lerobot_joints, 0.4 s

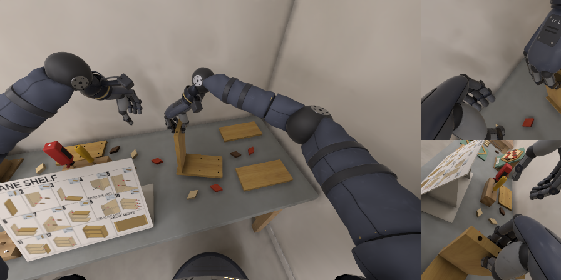R joints 84 5 -80 65 102 -65 -36, 559 124 263, 0 0 -100, -2 100 0, 9, tips 14 32 124, 21 57 125, 2 56 124, -13 55 121, -26 53 108. L joints 72 59 -53 112 64 -86 41, 551 267 342, 0 0 -100, -100 10 0, 42, tips 15 -18 124, 21 -75 125, 4 -75 125, -13 -75 122, -28 -77 109. Torso joints 779. Base. Head 0 47. Camera 131 0 670, 68 0 -73, 0 -100 0
{"right_j1.pos": 84.5, "right_j2.pos": 4.9, "right_j3.pos": -80.5, "right_j4.pos": 64.7, "right_j5.pos": 102.0, "right_j6.pos": -65.0, "right_j7.pos": -36.1, "right_grip.pos": 9, "right_thumb_x.pos": 14.2, "right_thumb_y.pos": 32.4, "right_thumb_z.pos": 123.8, "right_index_x.pos": 21.3, "right_index_y.pos": 56.8, "right_index_z.pos": 124.8, "right_middle_x.pos": 1.9, "right_middle_y.pos": 56.1, "right_middle_z.pos": 124.3, "right_ring_x.pos": -12.6, "right_ring_y.pos": 55.0, "right_ring_z.pos": 121.0, "right_little_x.pos": -26.1, "right_little_y.pos": 53.2, "right_little_z.pos": 108.4, "left_j1.pos": 72.3, "left_j2.pos": 58.6, "left_j3.pos": -53.1, "left_j4.pos": 112.1, "left_j5.pos": 64.2, "left_j6.pos": -85.7, "left_j7.pos": 40.5, "left_grip.pos": 44, "left_thumb_x.pos": 15.3, "left_thumb_y.pos": -18.0, "left_thumb_z.pos": 124.1, "left_index_x.pos": 21.0, "left_index_y.pos": -75.4, "left_index_z.pos": 125.1, "left_middle_x.pos": 3.9, "left_middle_y.pos": -74.9, "left_middle_z.pos": 125.3, "left_ring_x.pos": -12.7, "left_ring_y.pos": -75.3, "left_ring_z.pos": 121.9, "left_little_x.pos": -27.8, "left_little_y.pos": -77.2, "left_little_z.pos": 109.5, "t1.pos": 779.3, "forward.pos": 0.0, "left.pos": 0.0, "turn_left.pos": 0.0, "pan.pos": 0.0, "tilt.pos": 47.0}

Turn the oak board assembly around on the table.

{"right_j1.pos": 81.9, "right_j2.pos": 4.7, "right_j3.pos": -81.6, "right_j4.pos": 64.2, "right_j5.pos": 100.9, "right_j6.pos": -63.5, "right_j7.pos": -37.8, "right_grip.pos": 0, "right_thumb_x.pos": 18.1, "right_thumb_y.pos": 85.8, "right_thumb_z.pos": 86.8, "right_index_x.pos": 18.3, "right_index_y.pos": 25.3, "right_index_z.pos": 106.6, "right_middle_x.pos": 5.3, "right_middle_y.pos": 42.4, "right_middle_z.pos": 117.4, "right_ring_x.pos": -11.7, "right_ring_y.pos": 49.1, "right_ring_z.pos": 118.8, "right_little_x.pos": -25.2, "right_little_y.pos": 51.6, "right_little_z.pos": 107.8, "left_j1.pos": 72.0, "left_j2.pos": 58.6, "left_j3.pos": -53.2, "left_j4.pos": 112.4, "left_j5.pos": 63.9, "left_j6.pos": -85.5, "left_j7.pos": 40.8, "left_grip.pos": 44, "left_thumb_x.pos": 15.2, "left_thumb_y.pos": -18.1, "left_thumb_z.pos": 124.2, "left_index_x.pos": 21.0, "left_index_y.pos": -75.4, "left_index_z.pos": 125.1, "left_middle_x.pos": 3.9, "left_middle_y.pos": -74.8, "left_middle_z.pos": 125.2, "left_ring_x.pos": -12.7, "left_ring_y.pos": -75.4, "left_ring_z.pos": 122.0, "left_little_x.pos": -27.8, "left_little_y.pos": -77.3, "left_little_z.pos": 109.5, "t1.pos": 782.2, "forward.pos": -0.1, "left.pos": 0.0, "turn_left.pos": 0.0, "pan.pos": -0.1, "tilt.pos": 47.1}
